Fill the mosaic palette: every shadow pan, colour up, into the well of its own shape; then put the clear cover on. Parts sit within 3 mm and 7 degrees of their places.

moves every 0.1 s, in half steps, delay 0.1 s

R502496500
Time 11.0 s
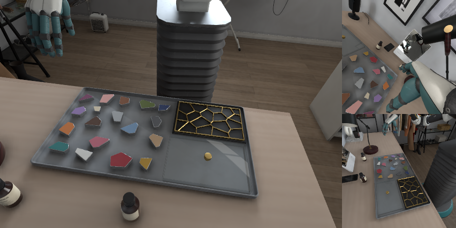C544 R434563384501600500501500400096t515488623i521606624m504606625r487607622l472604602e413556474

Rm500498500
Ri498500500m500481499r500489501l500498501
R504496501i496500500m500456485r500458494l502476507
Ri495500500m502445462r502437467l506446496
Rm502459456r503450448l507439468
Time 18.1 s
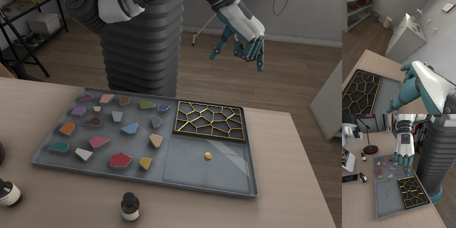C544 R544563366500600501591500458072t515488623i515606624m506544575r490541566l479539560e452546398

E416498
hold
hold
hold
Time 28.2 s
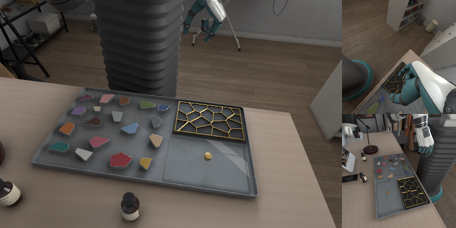C544 R523563402468594514595531509036t515512625i515582625m506544574r490540566l478539560e439530390

R496498493500494502500
R494498490499494504500
R494498490501496504500
R497498489501494502500
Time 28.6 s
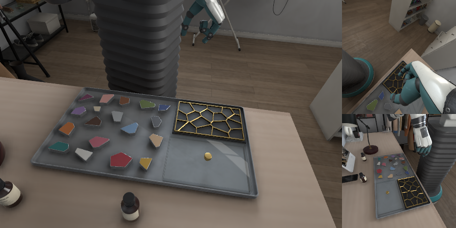C544 R522563400465593512593533513036t515512625i515582625m506544574r490540566l478539560e438525389

R497498489501494502500
R495498488501494502500
R495498488500496502500
R495498488500496502500
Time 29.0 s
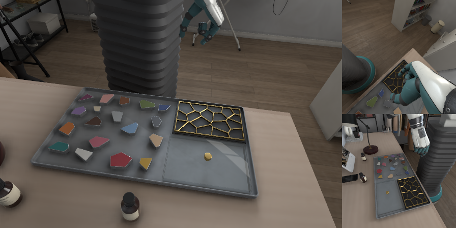C544 R520563397463592512592534517036t515512625i515582625m506544574r490540566l478539560e437522387

R495498486501494502500
R495496486501494504500
R496496484499494504500
R495498486500494502500
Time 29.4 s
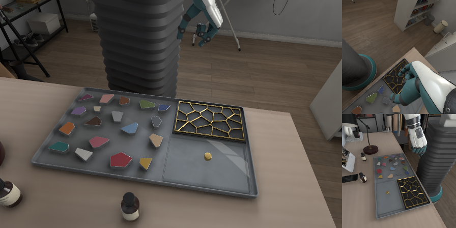C544 R519563394461592511591536520036t515512625i515582625m506544574r490540566l478539560e436518386

R494498484501494502500
R494498484501494502500
R494498484501494502500
R492498482499494504500
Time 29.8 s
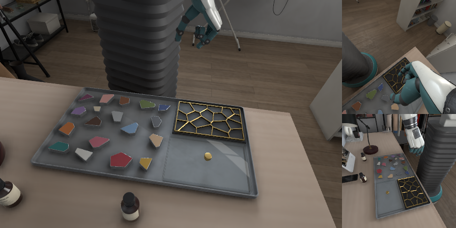C544 R517563391460591510590537524036t515512625i515582625m506544574r490540566l478539560e436516386

R494498482499494504500
R494498482500494502500
R494498482500494502500
R492496482499494504500
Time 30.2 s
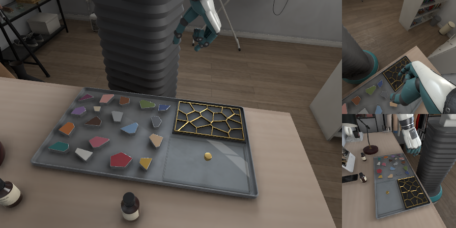C544 R515563387458590508588539528036t515512625i515582625m506544574r490540566l478539560e436515385

R494496482501494504500
R493496480501494502500
R493498480500494502500
R491498479500494502500
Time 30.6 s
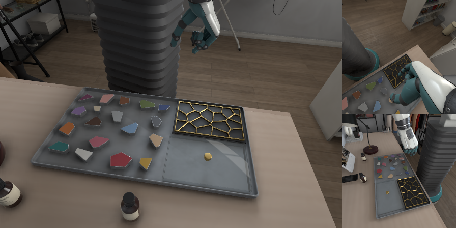C544 R513563382456589507586540531036t515512625i515582625m506544574r490540566l478539560e437516385

R493498480499494504500
R493496478499494504500
R493498478500494502500
R491498477501494502500
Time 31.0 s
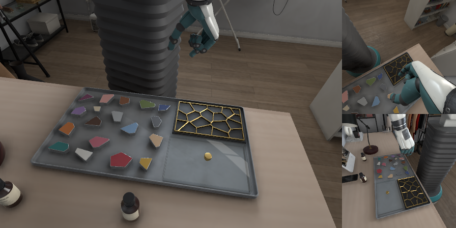C544 R512563378454589504584542535036t515512625i515582625m506544574r490540566l478539560e438518386

R491498477501494504500
R491496477499494504500
R492496475499494504500
R492496473500494502500
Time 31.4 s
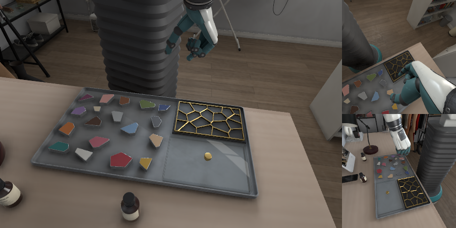C544 R510563373452588503582544538036t515512625i515582625m506544574r490540566l478539560e440520386

R492498475500492502500
R492498475500492502500
R492498475499494504500
R490498473499494504500
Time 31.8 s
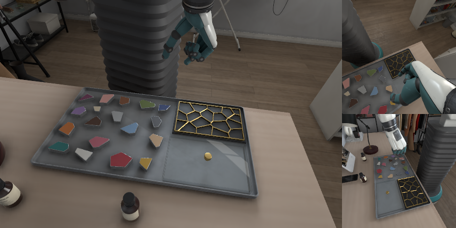C544 R508563367451587501579545542036t515512625i515582625m506544574r490540566l478539560e442523386

R490496473499494504500
R490496473500492502500
R490496473500492502500
R490496473499492504500
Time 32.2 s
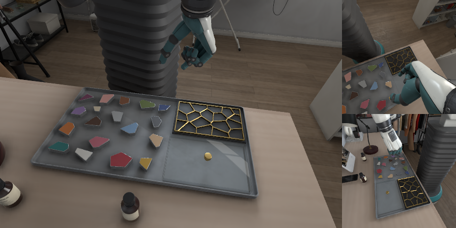C544 R506563361449586498576546545036t515512625i515582625m506544574r490540566l478539560e445526387

R491498471499494504500
R491498471499494504500
R489498470500494502500
R486498474498494501500
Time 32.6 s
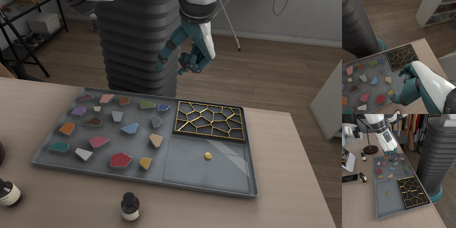C544 R504563355447585496573548549036t515512625i515582625m506544574r490540566l478539560e450529387

R490496483
R495496495
R500496502500498500500
hold
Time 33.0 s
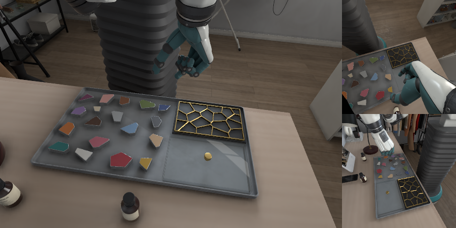C544 R502563352447585494572548550036t515512625i515582625m506544574r490540566l478539560e451529387

hold
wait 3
R497496503
hold
hold
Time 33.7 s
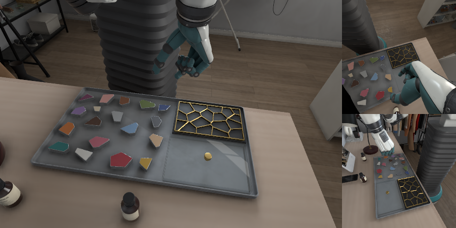C544 R502563352447585494572548550036t515512625i515582625m506544574r490540566l478539560e451529387

hold
R500508498
R502522492
R504540484
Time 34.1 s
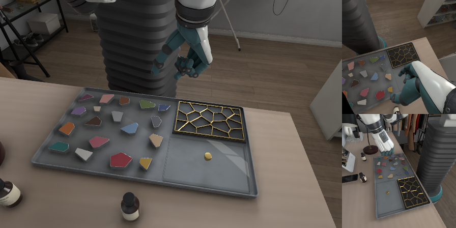C544 R502564351447585494572548550036t515512625i515582625m506544574r490540566l478539560e451529387

R508550477
R509562473500498500500
R510566469500494500500
R508570469500488502500
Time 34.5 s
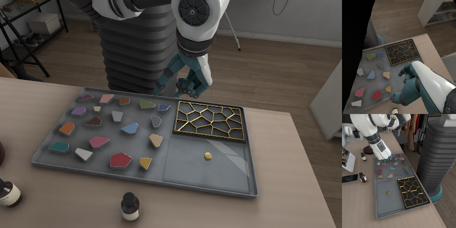C544 R503575346447585494571548551036t515512625i515582625m506544574r490540566l478539560e458536390

R509572471500484502500
R508566475499478504500
R507556479499474504500
R506544483499472504500
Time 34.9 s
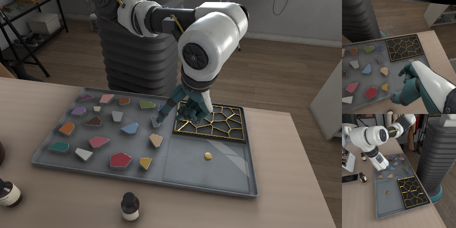C544 R505589340447584489564549559036t515512625i515582625m506544574r490540566l478539560e472541394

R503532488499476504500
R501520494499482504500
R499510498500488502500
hold
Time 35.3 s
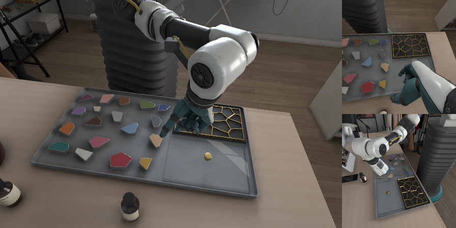C544 R506596337447583481554550568036t515512625i515582625m506544574r490540566l478539560e482541396

hold
R499496504
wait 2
R494506517501490494500t500498500i500502500
R489516534505480489500
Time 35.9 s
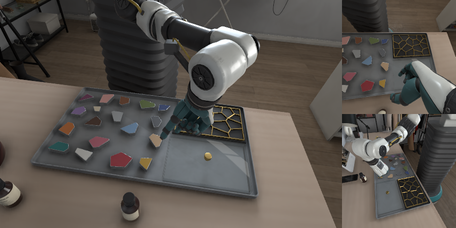C544 R506596337447583480553550569036t515512625i515582625m506544574r490540566l478539560e483541396

R478530554511468482500
R475538568514458477500
R471550584519450472500
R469556591526444471500
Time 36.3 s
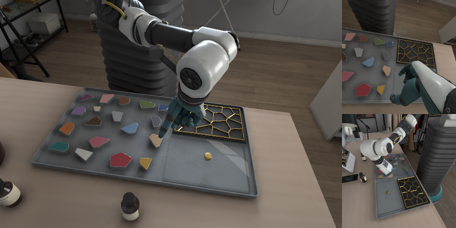C544 R503602345460589476543541580038t515510625i515584625m506544574r490540566l478539560e468548398

R469560593529442472500
R469558591531442473500
R474546582530448477500
R478532571527454482500
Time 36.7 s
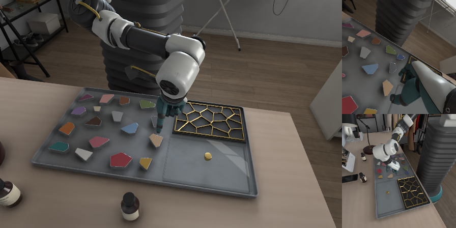C544 R498614363486598483514519597038t515510625i515584625m506544574r490540566l478539560e450551402

R484528558524462487500
R487530544518472492500
R491528529513482497500
R496522517507488498500
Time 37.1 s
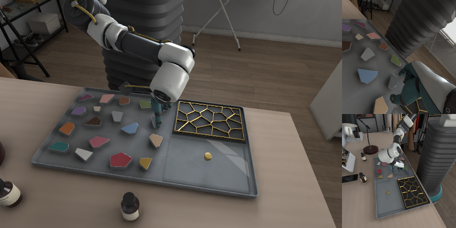C544 R495621375499600496489503599038t515510625i515584625m506544574r490540566l478539560e447553405

R500510508
hold
R500498502
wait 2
R501506502
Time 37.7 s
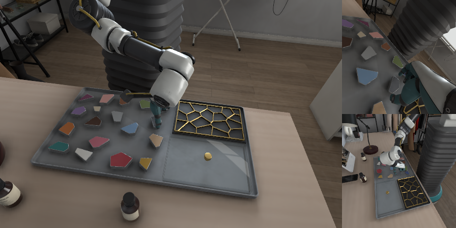C544 R494625377500600500483501599038t515510625i515584625m506544574r490540566l478539560e448555407

R501516502502500500500
R501520502
R500516500
R500508502
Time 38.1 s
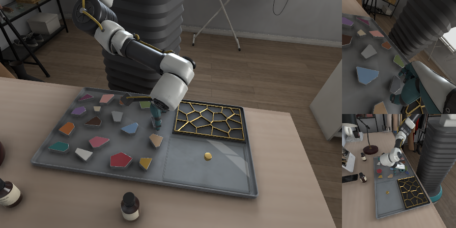C544 R495627377500600501484499599038t515510625i515584625m506544574r490540566l478539560e451557408

R500502502
hold
hold
Rt500505500i500495500
hold
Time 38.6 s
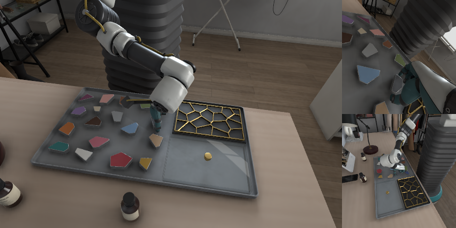C544 R494629377500600500483500599038t515510625i515584625m506544574r490540566l478539560e452557409

Ri500495500
Rt500504500i500495500
Ri500495500
Rt501500500i500499500
Rt501505499i501495499m500500499r500500499l500500499
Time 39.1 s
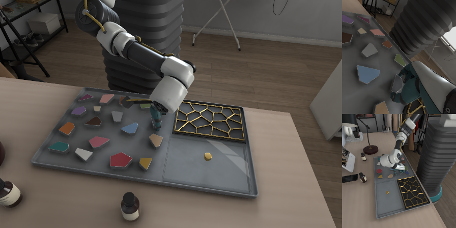C544 R494629377500600500483500599031t514515625i515578625m506544574r490540566l478539560e452557409

Rt501510499i501491499m500500497r500500497l501500497
Rt501511499i501489499
Rt501512498i501488498m500500497r500500497l501501497
Rt500512498m500500497r500500497l501501497
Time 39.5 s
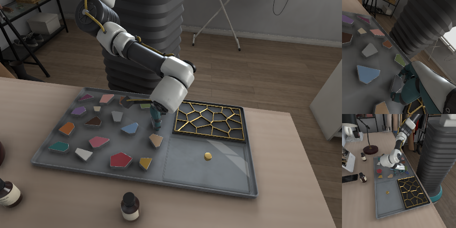C544 R494629377500600500483500599029t515516624i515577625m506544572r490540564l479539557e452557409

Ri501488498m500500497
Rm500500497r500500497l500500498
hold
R501494502m500500497r500500497l500500498
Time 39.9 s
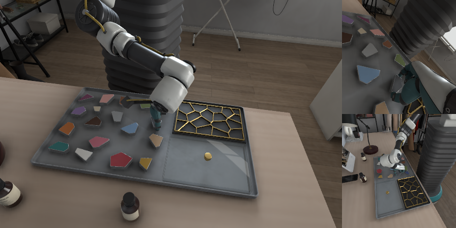C544 R494629377500600500483500599029t515516624i515576625m506544568r491540560l479540554e452557409

R501488502
R500480502m500500497r499501498l500501498
R500472502
R505464503500506500500m500501498
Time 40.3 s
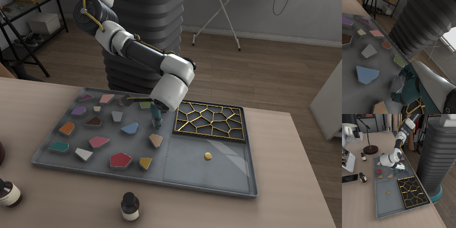C544 R495627377500600500483500599029t515516624i515576625m506544565r490540558l479540552e451557408

R515458506500516500500r500501499l500501499
R528460511500530500500
R541464516500544500500
R552474521500554500500r500502499
